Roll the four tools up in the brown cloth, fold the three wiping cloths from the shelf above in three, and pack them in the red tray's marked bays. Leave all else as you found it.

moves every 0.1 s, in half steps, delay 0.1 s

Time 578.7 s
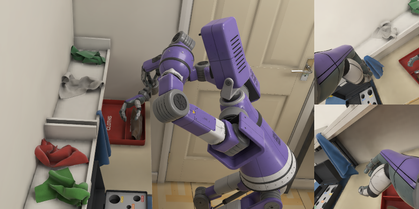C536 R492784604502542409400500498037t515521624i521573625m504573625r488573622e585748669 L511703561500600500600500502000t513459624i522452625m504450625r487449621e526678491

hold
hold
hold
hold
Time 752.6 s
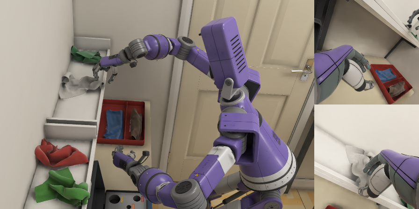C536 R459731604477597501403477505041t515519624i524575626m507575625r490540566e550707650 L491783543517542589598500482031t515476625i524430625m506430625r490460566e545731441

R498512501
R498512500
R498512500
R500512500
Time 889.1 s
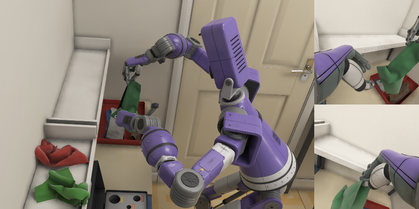C536 R488724595478596484402479506000t515539625i525547625m506550627r490543556e560712660 L491743550510570570597509477030t515476624i524431626m506430626r490460566e542721443

hold
hold
hold
hold
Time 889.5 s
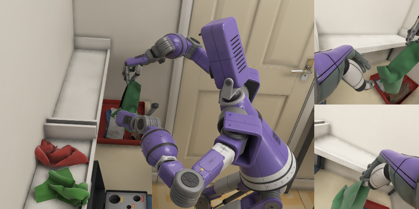C536 R488724595478596484402479506000t515539625i525547625m506550627r490543556e560712660 L491743550510570570597509477030t515476624i524431626m506430626r490460566e542721443

hold
hold
hold
hold
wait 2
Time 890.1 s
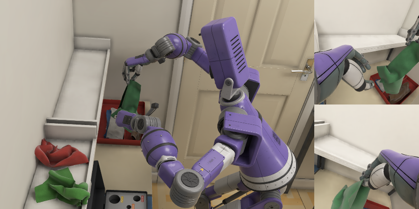C536 R488724595478596484402479506000t515539625i525547625m506550627r490543556e560712660 L491743550510570570597509477030t515476624i524431626m506430626r490460566e542721443

hold
hold
hold
hold
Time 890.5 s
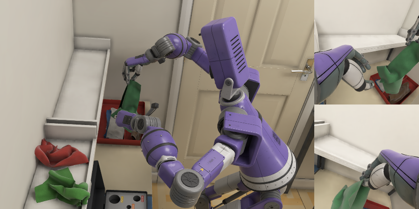C536 R488724595478596484402479506000t515539625i525547625m506550627r490543556e560712660 L491743550510570570597509477030t515476624i524431626m506430626r490460566e542721443

hold
hold
hold
hold
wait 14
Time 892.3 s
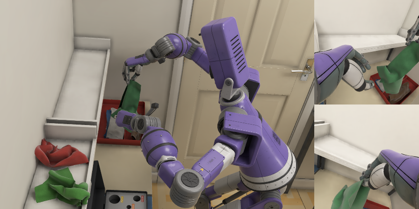C536 R488724595478596484402479506000t515539625i525547625m506550627r490543556e560712660 L491743550510570570597509477030t515476624i524431626m506430626r490460566e542721443

hold
hold
hold
hold
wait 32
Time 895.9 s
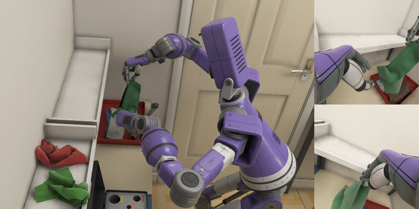C536 R488724595478596484402479506000t515539625i525547625m506550627r490543556e560712660 L491743550510570570597509477030t515476624i524431626m506430626r490460566e542721443

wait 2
L500506500502500499500m500501500
L500514502505500497500
L499524506507500496500
L498530508509498496500
L498536510512498495500
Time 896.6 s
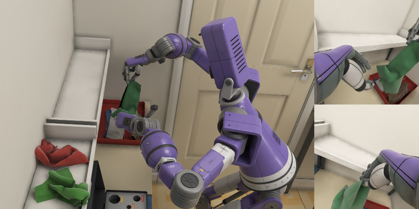C536 R488724595478596484402479506000t515539625i525547625m506550627r490543556e560712660 L491746551512568572597508477030t515476624i524431626m506431626r490460566e542723443

L498540510512498493500
L498540510512500493500
L498540510512500495500
L498542510514498495500e497518505
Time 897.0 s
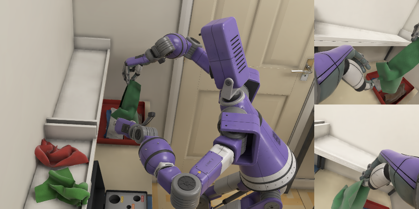C536 R488724595478596484402479507000t515539625i525547625m506550627r490543556e560712660 L491753553514561578597506478030t515476624i524431626m506431626r490460566e542727443

L498542510514498493500e497520505
L498540510514498493500
L498542510512498493500
L498542510512498493500
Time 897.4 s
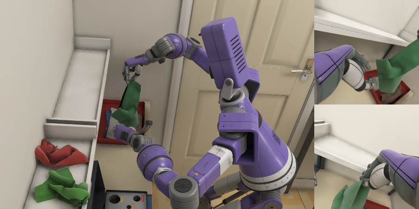C536 R488724595478596484402479507000t515539625i525547625m506550627r490543556e560712660 L490761556516553583598503480030t515476624i524431626m506431626r490460566e541732444

L498540510514498493500
L498536508512498495500
L499528506509500496500
L499522506507500498500
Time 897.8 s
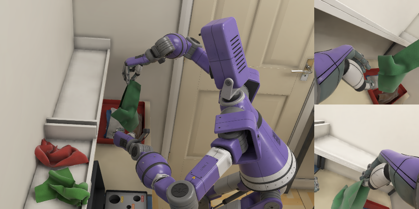C536 R488724595478596484402479506000t515539625i525547625m506550627r490543556e560712660 L490769558517545588598500481030t515476624i524431626m506431626r490460566e541738445

L499516504505498497500
L500508502
hold
hold
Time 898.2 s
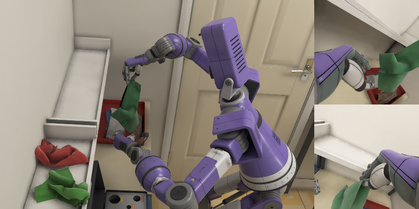C536 R488724595478596484402479506000t515539625i525547625m506550627r490543556e560712660 L490772559517541590598499481030t515476624i524431626m506431626r490460566e541742446

hold
hold
hold
hold
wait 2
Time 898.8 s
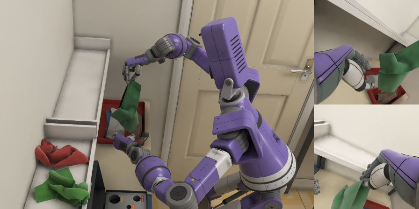C536 R488724595478596484402479506000t515539625i525547625m506550627r490543556e560712660 L490772559517541590598499482030t515476624i524431626m506431626r490460566e541742446

hold
hold
hold
hold
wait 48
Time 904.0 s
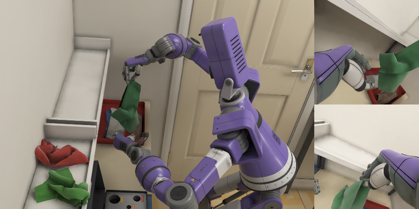C536 R488724595478596484402479506000t515539625i525547625m506550627r490543556e560712660 L490772559517541590598499482030t515476624i524431626m506431626r490460566e541742446

hold
hold
hold
hold
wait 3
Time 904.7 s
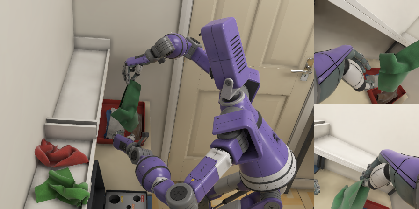C536 R488724595478596484402479506000t515539625i525547625m506550627r490543556e560712660 L490772559517541590598499482030t515476624i524431626m506431626r490460566e541742446

R502500499500504500500 L500502502504500501500
R502500499500508500500 L501502502506498501500
R502500499500514500500 L501504504508494500500
R504498499500518500500 L500502506508490500500
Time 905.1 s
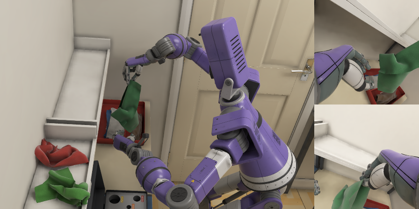C536 R488724594478596485403479510000t515539625i525547625m506550627r490543556e560711660 L490772559516539591598500482030t515476624i524431626m506431626r490460566e542744447

R504498499500522500500 L502504509510490501500
R506498500500524500500 L502504507512488501500
R506500500500526500500 L502504509514488502500
R506500500502526499500 L500504508514488502500
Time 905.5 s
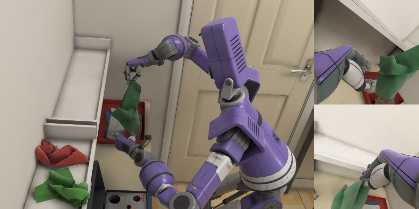C536 R489724594475596488406479525000t515539625i525547625m506550627r490543556e557710658 L490773561509532594599501490030t515476624i524431626m506431626r490460566e546754448

R504500499502526499500e484482481 L502504509514488502500
R504500499500524500500 L502506507514488502500
R505500497500524500500 L502506509514488502500
R505500497500524500500 L502504509514488502500
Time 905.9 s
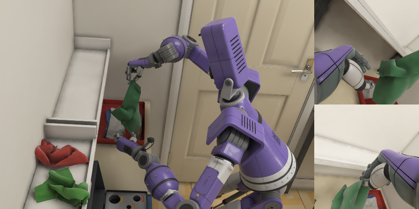C536 R490724594474596493411479542000t515539625i525547625m506550627r490543556e554707654 L490773562501523597600503498030t515476624i524431626m506431626r490460566e552766451

R505500497500526500500e488474481 L501504511514488502500
R506500500500526500500e495462480 L502504509514488502500
R506500500502524500500e497460481 L502504509514488502500
R504500499500524498500e495464478 L502506509512488501500
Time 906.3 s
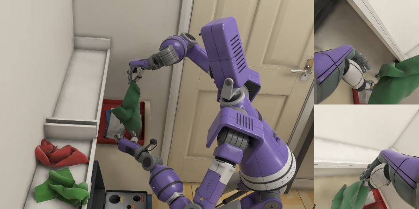C536 R491724594473596498420479557000t515539625i525547625m506550627r490543556e552702650 L490774564493513599600504507030t515476624i524431626m506431626r490460566e560777458

R504498499500524498500e498456475 L501504511512488501500
R504500499500526500500e498458475 L502506509514488502500
R506500500500524500500e499462473 L502504509514488502500
R506500500500524500500e499464473 L502504509512488501500
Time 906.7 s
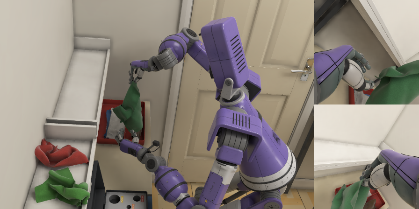C536 R492724594473596503431479570000t515539625i525547625m506550627r490543556e551694645 L490774566484504599599504515030t515476624i524431626m506431626r490460566e568787466

R504500499500524500500e500462469 L501504511512488501500
R504498499500526500500e498462467 L501504511514488502500
R504500499500526498500e500466469 L502506509515488500500
R505500497500524500500e500466467 L502506509515488500500
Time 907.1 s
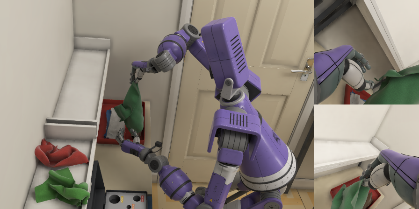C536 R493724594474596507445479581000t515539625i525547625m506550627r490543556e551687640 L490775568476495597597502524030t515476624i524431626m506431626r490460566e577794476

R504500499500520500500e501474471 L500504508512488501500
R504498499500518500500 L500502508510490502500
R502500500500514500500e501484482 L500504506506494500500
R500500500500510500500 L501502502504496499500
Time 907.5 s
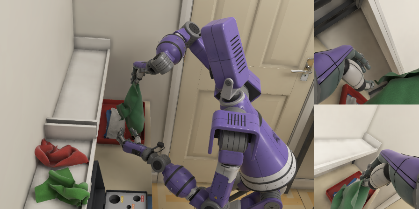C536 R494724594476596511457480588000t515539625i525547625m506550627r490543556e551681634 L490775569469487594595501531030t515476624i524431626m506431626r490460566e585799487

hold
hold
hold
L500500502
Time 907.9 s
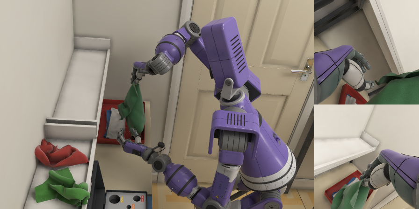C536 R494724594476596511460480589000t515539625i525547625m506550627r490543556e551680632 L490776569468486594595500532030t515476624i524431626m506431626r490460566e587799490

hold
hold
hold
hold
hold
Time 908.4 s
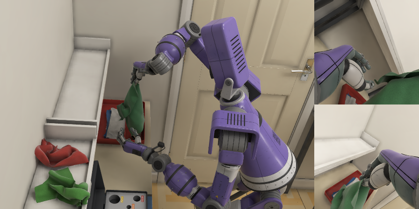C536 R494724594476596511460479589000t515539625i525547625m506550627r490543556e551680632 L490776570468486594595500532030t515476624i524431626m506431626r490460566e587799490

hold
hold
hold
hold
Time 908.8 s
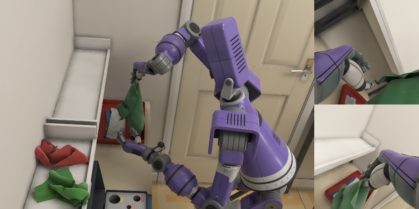C536 R494724594476596511460479589000t515539625i525547625m506550627r490543556e551680632 L490776570468486594595500532030t515476624i524431626m506431626r490460566e587799490

hold
hold
hold
hold
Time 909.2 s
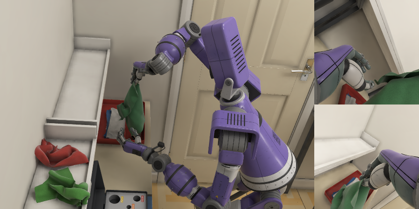C536 R494724594476596511460479589000t515539625i525547625m506550627r490543556e551680632 L490776570468486594595500532030t515476624i524431626m506431626r490460566e587799490

hold
hold
hold
hold
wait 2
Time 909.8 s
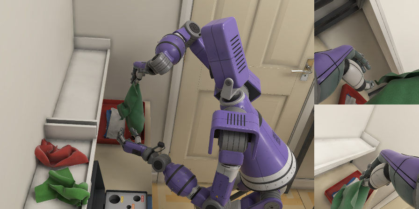C536 R494724594476596511460479589000t515539625i525547625m506550627r490543556e551680632 L490776570468486594595500532030t515476624i524431626m506431626r490460566e587799490

hold
Lm500499500
L499498504t500503500i500497500m500496500
L496498509
L494498517
L490498522500502500500
L489496526
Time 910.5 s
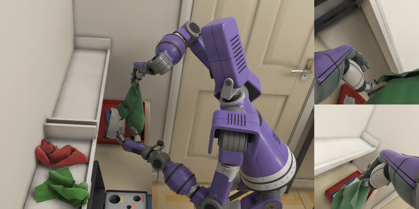C536 R494724594476596511460479589000t515539625i525547625m506550627r490543556e551680632 L489775572468486594595500532036t515479624i524428626m506427626r490460566e586799492

L489496528500502500500
L490496531500502500500
L488496530
L488498530500502500500
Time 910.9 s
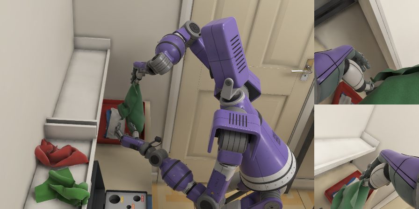C536 R494724594476596511460479589000t515539625i525547625m506550627r490543556e551680632 L487774578470486594595500531036t515479624i524428626m506427626r490460566e582800496

L490496531
L490496531
L490496531
L491498527e484498521
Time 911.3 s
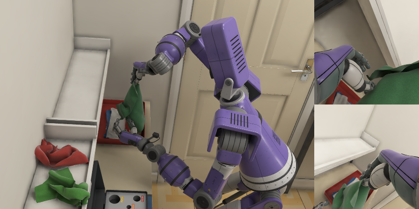C536 R494724594476596511460479589000t515539625i525547625m506550627r490543556e551680632 L485774584470486594595500530036t515479624i524428626m506427626r490460566e579800501

L493498521
L494498515
L497498512
L498500508
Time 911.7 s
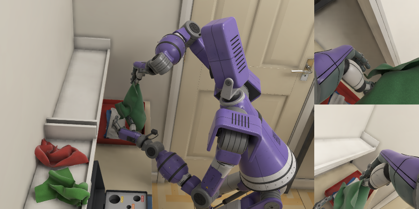C536 R494724594476596511460479589000t515539625i525547625m506550627r490543556e551680632 L483773588470486594595500530036t515479624i524428626m506427626r490460566e577799505

hold
L500500500
hold
hold
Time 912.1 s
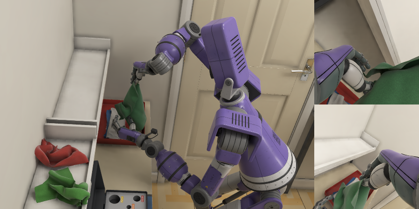C536 R494724594476596511460479589000t515539625i525547625m506550627r490543556e551680632 L483773589470486594595500530036t515479624i524428626m506427626r490460566e577799506

hold
hold
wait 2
Lt500496500i500504500m500504500
Lt500494500i500506500m500505500
